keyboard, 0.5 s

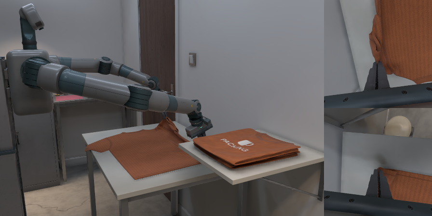R 222 553 1387, 31 94 14, -86 34 -39, 4. L 16 504 1894, 31 94 13, -86 34 -39, 3. Base. Camera 1411, 0 23 97, 100 1 0

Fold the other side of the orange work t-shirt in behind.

R> d1 w1 x4 L> x2
